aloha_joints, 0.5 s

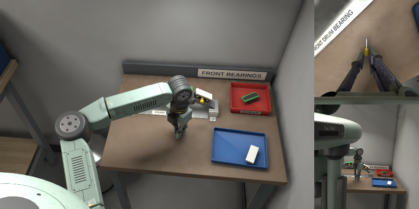R joints -56 100 87 97 80 92 -27, 749 62 871, 0 0 -100, -24 -97 0, 12. Torso joints 619. Camera 156 -233 1837, 53 35 -77, 51 -86 -4
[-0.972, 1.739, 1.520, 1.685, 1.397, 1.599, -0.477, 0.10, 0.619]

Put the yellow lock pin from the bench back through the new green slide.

[-0.946, 1.808, 1.476, 1.599, 1.319, 1.659, -0.619, 0.00, 0.619]
